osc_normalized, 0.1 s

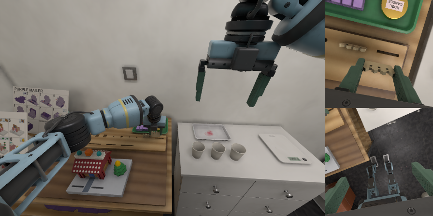R 426 -73 441, 0 0 -100, 0 -100 0, 110. L 621 162 90, 18 3 -98, 15 -99 0, 49. Base. Camera 142 18 579, 82 18 -54, 21 -98 0

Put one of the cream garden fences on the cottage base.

[0.000, 0.000, 0.000, 0.000, 0.000, 0.000, -1.00, -0.103, 0.081, 0.066, 0.000, 0.000, 0.000, 0.25, 0.000, 0.000, 0.000]
